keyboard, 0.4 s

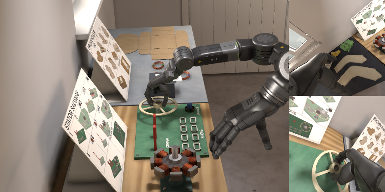R 7 867 1636, 0 100 0, -93 0 37, 32, tips 15 23 124, 24 70 125, 6 70 125, -10 43 56, -22 42 51. L 183 578 866, 1 100 0, 100 -1 2, 96, tips 15 12 123, 21 -106 124, 4 -106 125, -13 -107 122, -28 -104 102. Base. Camera 939, -2 45 89, 100 5 0

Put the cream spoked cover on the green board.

R> f34 x15
